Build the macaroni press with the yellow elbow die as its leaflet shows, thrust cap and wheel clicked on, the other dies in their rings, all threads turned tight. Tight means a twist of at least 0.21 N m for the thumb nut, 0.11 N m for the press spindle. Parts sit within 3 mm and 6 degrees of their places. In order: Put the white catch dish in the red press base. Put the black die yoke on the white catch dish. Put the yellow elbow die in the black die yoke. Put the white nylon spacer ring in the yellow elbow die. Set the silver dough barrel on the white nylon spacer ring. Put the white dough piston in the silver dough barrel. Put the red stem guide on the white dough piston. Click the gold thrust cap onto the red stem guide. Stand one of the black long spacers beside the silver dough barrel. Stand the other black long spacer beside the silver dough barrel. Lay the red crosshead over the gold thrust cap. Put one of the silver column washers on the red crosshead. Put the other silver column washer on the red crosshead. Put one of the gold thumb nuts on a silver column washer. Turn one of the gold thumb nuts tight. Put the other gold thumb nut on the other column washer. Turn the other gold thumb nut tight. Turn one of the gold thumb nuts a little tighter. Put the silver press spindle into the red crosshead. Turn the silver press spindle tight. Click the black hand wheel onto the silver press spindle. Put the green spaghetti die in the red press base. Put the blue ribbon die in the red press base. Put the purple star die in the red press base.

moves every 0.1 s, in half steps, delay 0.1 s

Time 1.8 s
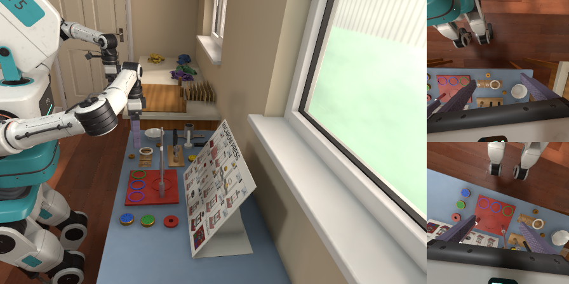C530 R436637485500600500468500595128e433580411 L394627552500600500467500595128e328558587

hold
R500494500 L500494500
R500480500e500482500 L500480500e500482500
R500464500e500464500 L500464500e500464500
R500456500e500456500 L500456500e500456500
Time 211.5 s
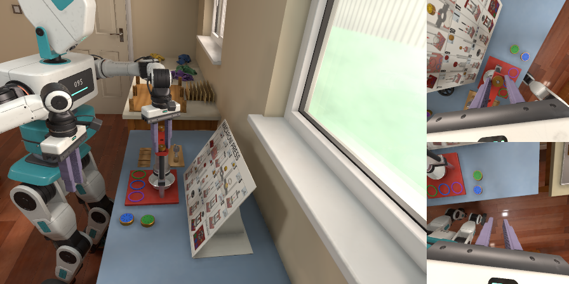C530 R414633403500600500491500400029e352587366 L465635467500600500439500421040e441580537

L500500500500392500500e500502503
L500500500500390500500
L498500501500390500500
L500500500500392500500
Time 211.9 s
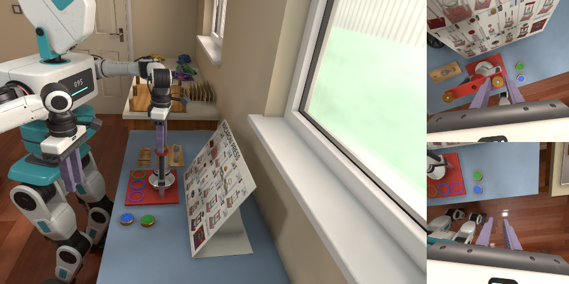C530 R414633403500600500491500400029e352587366 L465636467500600500518500402040e441580537

L500500500500392500500
L500500500500390500500
L500500500500398500500
L500500500500438500500
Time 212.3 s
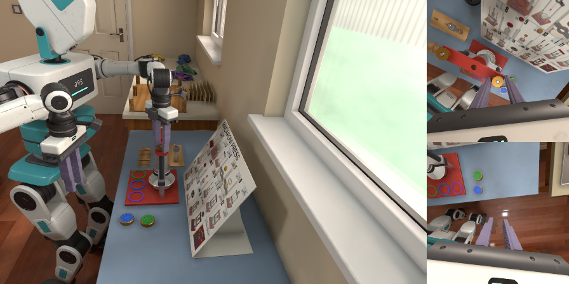C530 R414633403500600500491500400029e352587366 L465636467500600500584500446040e441579537

L500500500500478500500
hold
hold
L500500500500500500483
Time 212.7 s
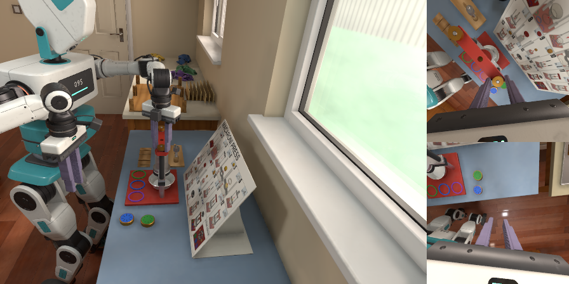C530 R414633403500600500491500400029e352587366 L465636467500600500593500463040e441579537

hold
hold
hold
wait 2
L500500500500508500500
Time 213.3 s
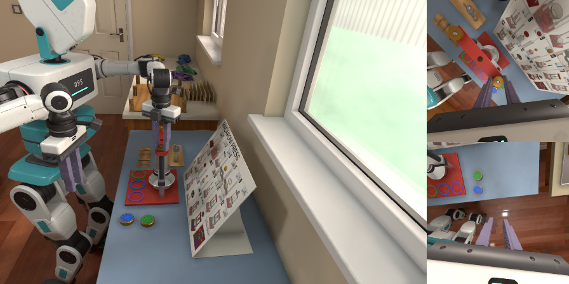C530 R414633403500600500491500400029e352587366 L465636467500600500593500463029e441579537

L500500500500548500500
L500500500500590500500
L500500500500606500500
L500500500500610500500
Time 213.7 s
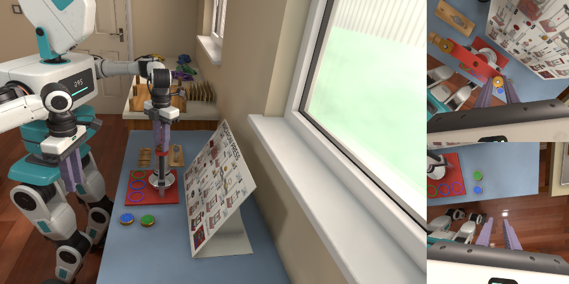C530 R414633403500600500491500400029e352587366 L465636467500600500567500426029e441580537

L500500500500612500500
L500500500500610500500
L500500500500610500500
L500500500500610500500
